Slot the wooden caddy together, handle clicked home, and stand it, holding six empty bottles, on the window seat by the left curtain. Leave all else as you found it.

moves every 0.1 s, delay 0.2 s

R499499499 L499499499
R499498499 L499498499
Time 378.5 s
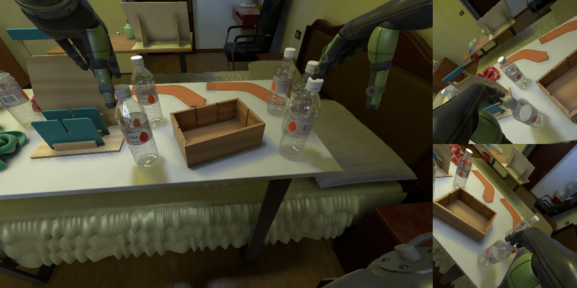C543 R555535327500600500466500594096t515488623i521606624m504606625r487607622l472604602e620524270 L454536327500600500534500406096t515512623i521394624m504394625r487393622l472396602e400515267

R499494500e500495500 L499494500e500495500
R499489500e500490500 L499489500e500490500
R499485499e501486501 L499485499e500485500
R499481499e500482501 L499481499e500481500
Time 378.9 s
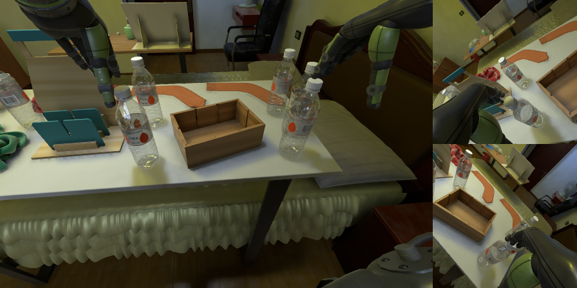C543 R555535327500600500466500594096t515488623i521606624m504606625r487607622l472604602e620523270 L454535327500600500534500406096t515512623i521394624m504394625r487393622l472396602e400515267

R499476500e499478500 L499476500e501478500
R499473500e499476499 L499474500e502478500
R499475499e499477499 L500476499e502479500
R499479499e500480500 L500480499e500480500
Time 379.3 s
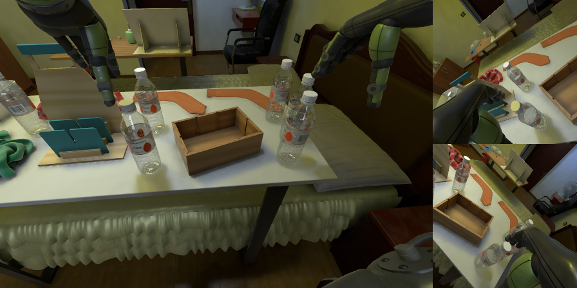C543 R555534327500600500466500594096t515488623i521606624m504606625r487607622l472604602e620523269 L454534327500600500534500406096t515512623i521394624m504394625r487393622l472396602e400514266

R499479499e500480500 L499480499e500480500
R499479499e500481500 L499480499e500480500
R499481499e501482500 L499481499e500481500
R499480499e500481500 L499480499e500480500
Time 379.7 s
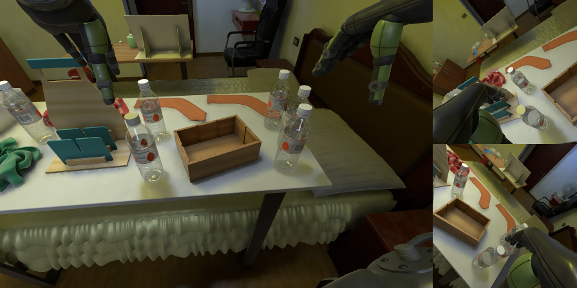C543 R555533327500600500466500594096t515488623i521606624m504606625r487607622l472604602e620522269 L454534327500600500534500406096t515512623i521394624m504394625r487393622l472396602e401514266

R499479499e500481501 L499479499e500480501
R499478499e500480501 L499478499e500479501
R499478500e500479500 L499478499e500479500
R499479500e500480500 L499479499e500479500
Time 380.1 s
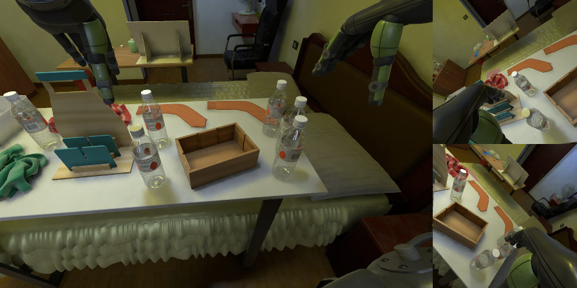C543 R555534327500600500466500594096t515488623i521606624m504606625r487607622l472604602e620522269 L454534327500600500534500406096t515512623i521394624m504394625r487393622l472396602e400514266

R499479499e500481500 L499480499e500480500
R499480498e501482500 L499481499e500481501
R499478498e500480500 L499478499e501479501
R500477499e500480500 L499477499e501479500
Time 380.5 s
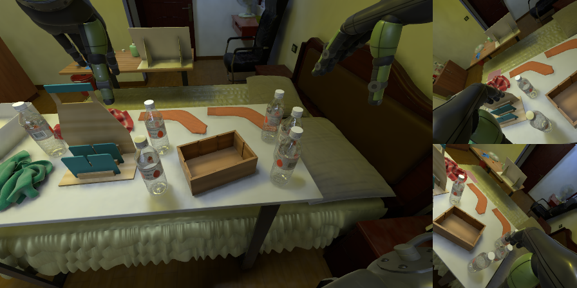C543 R555534327500600500466500594096t515488623i521606624m504606625r487607622l472604602e620522269 L454534327500600500534500406096t515512623i521394624m504394625r487393622l472396602e400514266

R500479499e500481500 L500479499e501480500
R499481499e501482501 L500481498e500481500
R499479498e500481501 L499480498e500480500
R499479498e500481500 L499480499e500480500
